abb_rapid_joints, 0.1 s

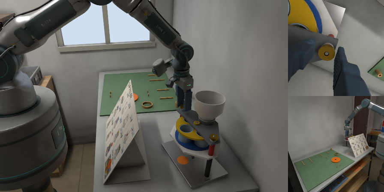R joints -5 53 81 1 41 -10, 693 60 225, 7 2 -100, -24 97 0, 39. Torso joints 371. Base. Camera 416 -740 733, 12 87 -49, 99 -14 -1
MoveAbsJ [-4.9,53.1,81.3,1.2,41.2,-9.7], vmax, fine, tool0;
g_MoveTo 38.6;
Set_torso [370.8];
Set_base [0.0,0.0,0.0];

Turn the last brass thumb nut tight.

MoveAbsJ [-5.0,55.2,76.8,0.2,47.6,-8.8], vmax, fine, tool0;
Set_base [0.0,-0.1,0.0];
